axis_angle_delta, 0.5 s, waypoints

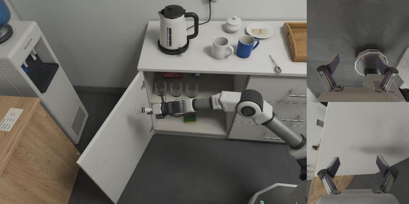R 853 -427 686, 91 -7 -40, -38 -50 -78, 96. L 563 248 780, 0 0 -100, 0 -100 0, 96. Camera 612 232 1672, 15 -59 -80, -99 -13 -9

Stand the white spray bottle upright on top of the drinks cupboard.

right position: -16.3 -8.2 -14.4; rotation: -0.16 0.77 -0.62 47.1
left position: 0.0 0.0 0.0; rotation: -0.25 -0.97 -0.03 0.1
